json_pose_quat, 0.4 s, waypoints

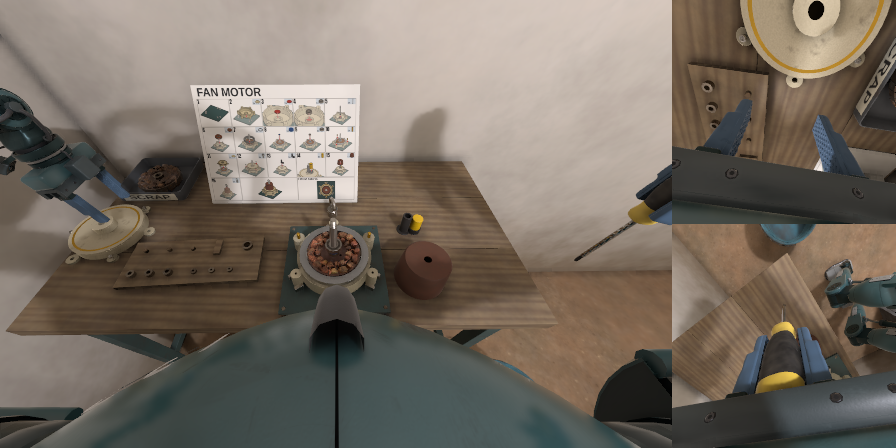R 309 -390 293, 1 3 -100, -94 35 0, 29. L 475 497 119, 0 -16 -99, 100 -3 1, 64. Base. Head 0 50. Camera 106 0 493, 64 0 -77, 0 -100 0
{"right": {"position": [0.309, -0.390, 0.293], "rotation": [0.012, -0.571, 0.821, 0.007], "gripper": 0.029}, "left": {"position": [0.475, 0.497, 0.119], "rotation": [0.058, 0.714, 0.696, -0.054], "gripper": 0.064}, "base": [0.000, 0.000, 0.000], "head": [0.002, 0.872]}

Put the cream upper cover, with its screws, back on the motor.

{"right": {"gripper": 0.000}, "left": {"position": [0.487, 0.581, 0.098], "rotation": [0.006, 0.702, 0.712, -0.002]}}
